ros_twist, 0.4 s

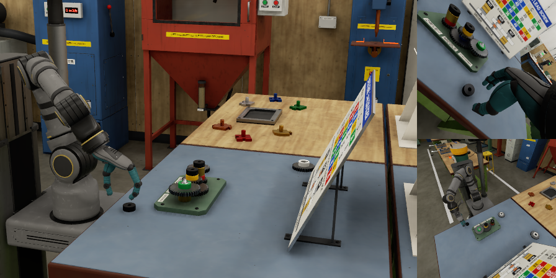R 299 -223 51, 0 0 -100, 100 0 0, 44, tips 13 11 104, 20 68 106, 5 67 105. Base. Camera 818 -1370 558, -25 92 -29, 96 27 1

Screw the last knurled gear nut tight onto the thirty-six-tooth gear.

twist: {linear: {x: 0.020, y: 0.043, z: -0.070}, angular: {x: 0.00, y: 0.00, z: 0.00}}
gripper: {position: 0.038}
thumb: {thumb_x: 0.000, thumb_y: 0.009, thumb_z: 0.000}
index: {index_x: 0.000, index_y: -0.009, index_z: 0.000}
middle: {middle_x: 0.001, middle_y: -0.006, middle_z: 0.000}
cmd_vel: {linear: {x: 0.000, y: 0.000}, angular: {z: 0.000}}
